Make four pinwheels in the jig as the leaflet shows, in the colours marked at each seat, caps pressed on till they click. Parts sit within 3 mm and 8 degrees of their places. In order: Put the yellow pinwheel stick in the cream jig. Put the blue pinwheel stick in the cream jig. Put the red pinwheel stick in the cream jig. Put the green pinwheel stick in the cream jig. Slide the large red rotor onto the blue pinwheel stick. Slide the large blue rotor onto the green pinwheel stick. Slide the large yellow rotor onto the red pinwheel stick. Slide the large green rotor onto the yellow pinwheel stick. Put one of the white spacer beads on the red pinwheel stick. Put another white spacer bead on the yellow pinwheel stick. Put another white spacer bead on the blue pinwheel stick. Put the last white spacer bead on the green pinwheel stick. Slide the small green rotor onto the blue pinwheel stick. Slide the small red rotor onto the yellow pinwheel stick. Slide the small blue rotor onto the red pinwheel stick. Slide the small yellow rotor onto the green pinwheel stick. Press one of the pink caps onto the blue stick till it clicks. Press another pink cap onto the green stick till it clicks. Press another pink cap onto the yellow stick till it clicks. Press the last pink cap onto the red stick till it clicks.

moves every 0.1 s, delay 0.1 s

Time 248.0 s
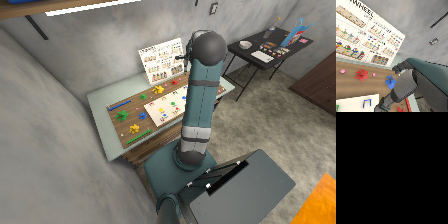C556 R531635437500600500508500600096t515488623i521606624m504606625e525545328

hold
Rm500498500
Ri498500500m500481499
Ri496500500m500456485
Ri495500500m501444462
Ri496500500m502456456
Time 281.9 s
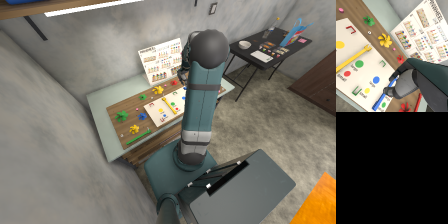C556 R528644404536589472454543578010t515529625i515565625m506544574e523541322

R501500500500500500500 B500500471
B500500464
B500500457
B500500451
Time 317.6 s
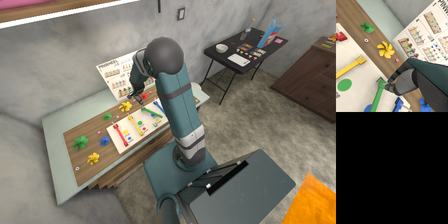C556 R451662374529593476436537567000t515538624i516556625m507544566e496543317

hold
hold
R501500500500501500500
R501500501499502500500
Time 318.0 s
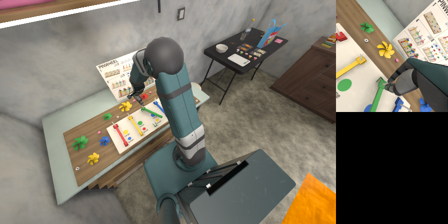C556 R451662374529593476436537567000t515538624i516556625m507544566e496543317

R501500501499504501500
R501500501499505501500
R501500500499506501500
R501501501499507501500
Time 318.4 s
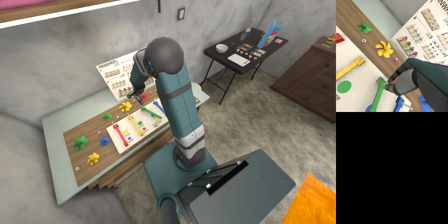C556 R451662374526593473440537571000t515538624i516556625m507544566e496543317

R502501501499507502500
R502501501499507502500
R501500501499507501500
R501501501499507501500
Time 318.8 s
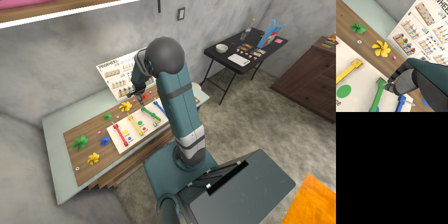C556 R451662374521593470447537576000t515538624i516556625m507544566e496543317

R501501501499507501500
R502501501499507502500
R502500501499507502500
R501500501499507501500
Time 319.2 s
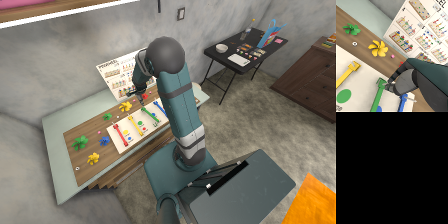C556 R452663375516593466454537581000t515538624i516556625m507544566e496543318

R501501501499507501500
R502501501499506501500
R502501500500505501500
R501500500500503501500
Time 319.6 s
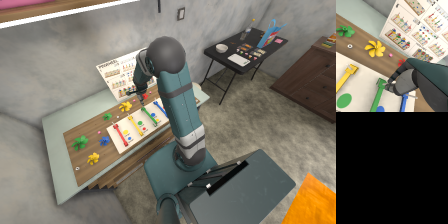C556 R452663375511593464461538584000t515538624i516556625m507544566e497543318

hold
hold
hold
hold
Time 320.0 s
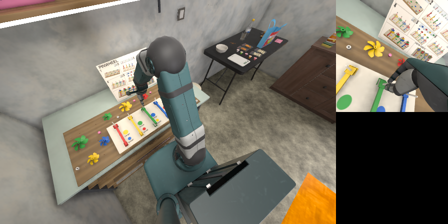C556 R452663375510593464462537585000t515538624i516556625m507544566e497543318

hold
hold
hold
R500500500500501500500
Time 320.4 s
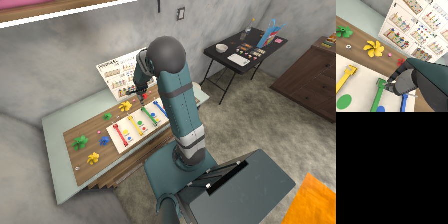C556 R452663375510593464462537585000t515538624i516556625m507544566e497543318

hold
R500501499500501500500
R500501499500501500500
R499502500
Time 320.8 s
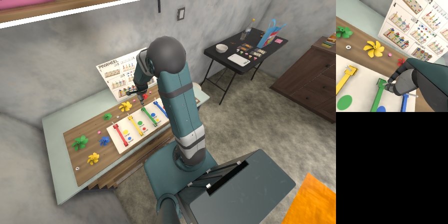C556 R452663375509593463463537585000t515538624i516556625m507544566e497543318

R499503500
R500504500
R501505500
R500506500
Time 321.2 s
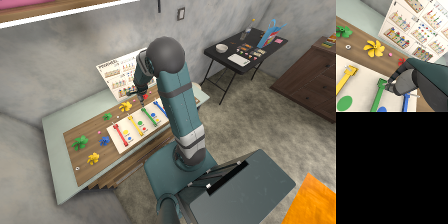C556 R452665375509593463463537585000t515538624i516556625m507544566e497543318

R499505500
R497502500500500500500
R495500500500499500500
R496500500
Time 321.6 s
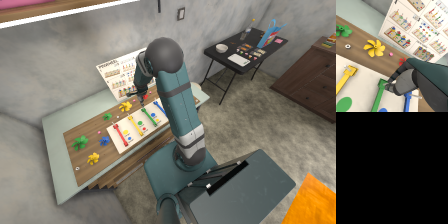C556 R451666375509593463463537585000t515538624i516556625m507544566e496544319

hold
hold
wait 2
Rt501502499i500497499
Rt500501500i500499500
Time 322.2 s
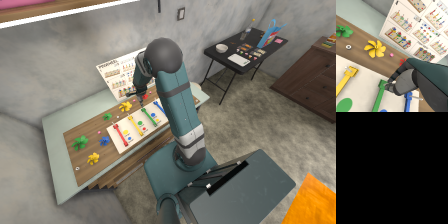C556 R450666375509593463463537585000t515538624i516556625m507544566e495545319

Rt500498500i500502500
Rt500496500i499505500
Rt500492500i499508500m500500502
Rt500492500
